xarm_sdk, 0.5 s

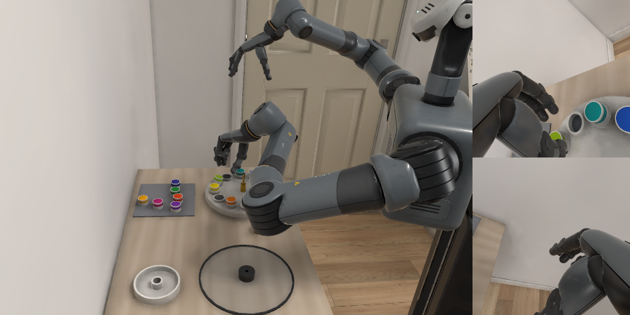R 546 -265 318, 0 0 -100, 100 0 0, 96, tips 17 -13 122, 29 106 123, 6 107 125, -18 107 121. L 556 -93 78, 19 23 -95, -85 52 -5, 36, tips 16 -20 123, 26 -73 125, 6 -73 124, -13 -40 65. Base. Camera 233 921 666, 25 -85 -47, -95 -30 4
right.set_servo_cartesian([546.0, -265.1, 317.7, -180.0, -0.1, 89.9])
right.set_gripper_position(850)
right.move_thumb(16.9, -12.7, 121.9)
right.move_index(29.1, 105.9, 123.5)
right.move_middle(5.6, 107.0, 124.6)
right.move_ring(-18.0, 106.8, 121.1)
left.set_servo_cartesian([555.6, -93.3, 77.8, -177.3, 17.3, -120.4])
left.set_gripper_position(322)
left.move_thumb(16.4, -20.1, 123.4)
left.move_index(25.9, -73.2, 124.8)
left.move_middle(5.6, -72.8, 124.3)
left.move_ring(-13.1, -39.8, 65.3)
base.move(0.0, 0.0, 0.0)

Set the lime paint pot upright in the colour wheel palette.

right.set_servo_cartesian([546.0, -264.6, 317.8, -180.0, 0.0, 89.9])
left.set_servo_cartesian([568.6, -75.6, 73.7, -177.2, 17.6, -120.2])
left.set_gripper_position(324)
left.move_thumb(16.4, -20.3, 123.4)
left.move_index(26.3, -73.2, 124.8)
left.move_middle(5.6, -72.3, 124.2)
left.move_ring(-13.3, -40.0, 65.6)
